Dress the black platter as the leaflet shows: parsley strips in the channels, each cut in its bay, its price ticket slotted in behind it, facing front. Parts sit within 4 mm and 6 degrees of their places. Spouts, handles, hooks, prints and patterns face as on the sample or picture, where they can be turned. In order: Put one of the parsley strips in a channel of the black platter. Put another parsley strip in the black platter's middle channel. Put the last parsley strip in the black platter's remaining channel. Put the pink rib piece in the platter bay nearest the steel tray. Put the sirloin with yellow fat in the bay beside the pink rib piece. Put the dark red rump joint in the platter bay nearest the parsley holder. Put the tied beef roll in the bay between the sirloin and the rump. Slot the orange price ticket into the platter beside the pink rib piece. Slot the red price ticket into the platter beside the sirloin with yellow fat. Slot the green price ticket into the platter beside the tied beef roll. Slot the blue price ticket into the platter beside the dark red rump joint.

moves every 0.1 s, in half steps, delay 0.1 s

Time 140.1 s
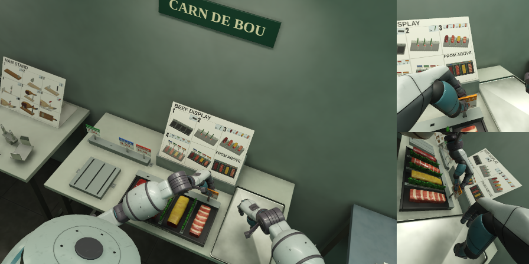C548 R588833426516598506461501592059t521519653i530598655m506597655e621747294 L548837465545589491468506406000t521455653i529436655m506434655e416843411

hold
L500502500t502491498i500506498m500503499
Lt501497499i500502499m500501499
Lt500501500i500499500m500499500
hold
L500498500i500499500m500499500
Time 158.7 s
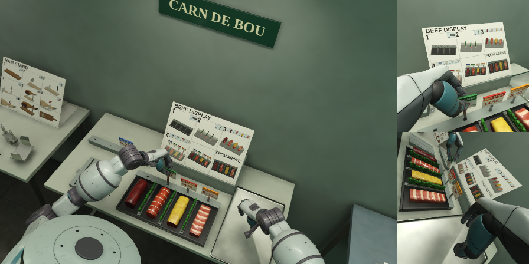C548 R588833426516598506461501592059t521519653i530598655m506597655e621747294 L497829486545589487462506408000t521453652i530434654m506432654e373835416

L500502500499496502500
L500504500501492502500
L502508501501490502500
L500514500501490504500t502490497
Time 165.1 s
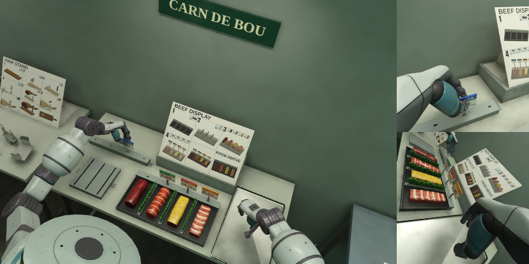C548 R588833426516598506461501592059t521519653i530598655m506597655e621747294 L440840535544589487462506408000t521454652i529434654m505433654e353820420

L500478500
L499466498
L496460491
L494460478
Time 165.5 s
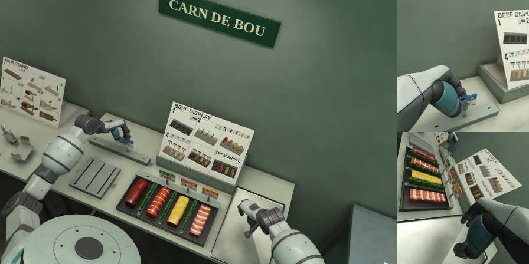C548 R588833426516598506461501592059t521519653i530598655m506597655e621747294 L440835535544589487462506408000t521454652i530434655m506434654e352818421

L498466462
L510472447
L533478438
L559484435
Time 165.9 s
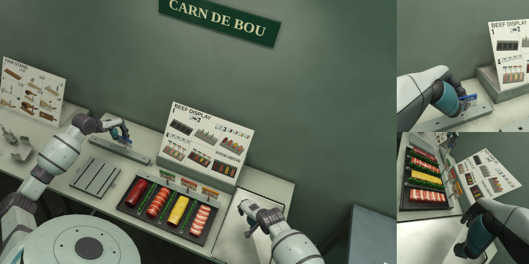C548 R587833426516598506461501592059t521519653i530598655m506597655e621747294 L441828526544589488462506408000t521454652i530434655m506434655e347818417

L578490434
L586494434
L582496435
L573502437
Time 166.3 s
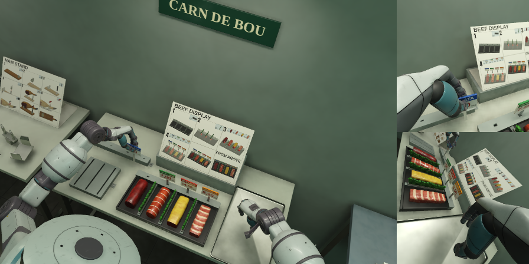C548 R588833426516598506461501592059t521519653i530598655m506597655e621747294 L457826512544589488462506408000t521454652i530434655m506434655e350822416

L560508438
L550512443
L540512453
L525510467
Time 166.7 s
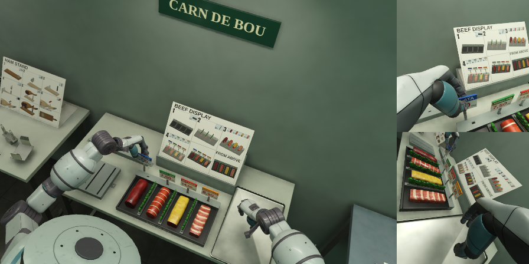C548 R588833426516598506461501592059t521519653i530598655m506597655e621747294 L469827499544589488462506408000t521454652i530434655m506434655e353827413

L513506483
L506504493
hold
hold
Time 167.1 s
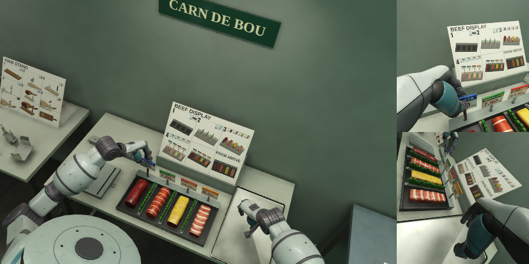C548 R588833426516598506461501592059t521519653i530598655m506597655e621747294 L472828496544589488462506408000t521454652i530434655m506434655e354828413

hold
L498502499502498499500
L498504499506494500500
L499508498506492500500
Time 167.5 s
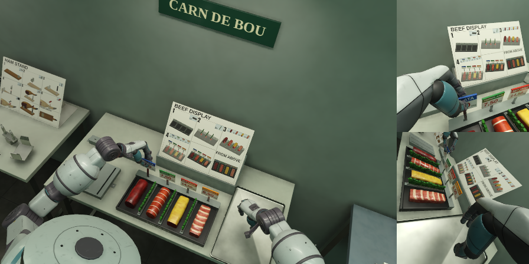C548 R588833426516598506461501592059t521519653i530598655m506597655e621747294 L471829496545589490464508407000t521454652i530434655m506434655e354829411

L501510498506492500500
L500518500
L500520500
L499518502502500501500
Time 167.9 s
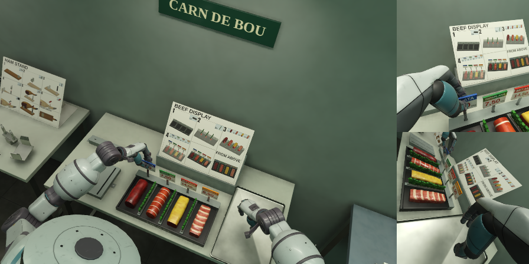C548 R588833426516598506461501592059t521519653i530598655m506597655e621747294 L471832496545589494467510406000t521454652i530434655m506434655e354831409

L500518500
L500520500
L500518500
L500514500m500504497
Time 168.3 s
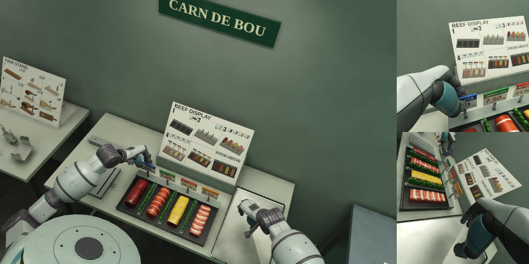C548 R588833426516598506461501592059t521519653i530598655m506597655e621747294 L471836496545589494467511406000t521454652i530434655m506434655e353832407

L500510500
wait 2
L500502500t501493498i500505498m500503499
Lt500498499i500502499m500501499
Lt500501500i500499500m500499500
